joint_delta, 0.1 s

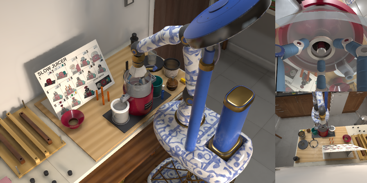R joints -19 4 -8 128 2 48 -99, 377 69 181, -1 1 -100, -33 94 1, 51, tips 0 -34 147, 29 17 146, -29 17 147. Torso joints 589. Base. Camera -516 971 1433, 49 -50 -72, -71 -71 0

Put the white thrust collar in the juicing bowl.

R502519501515505465496485t500502499i498499499m503498499
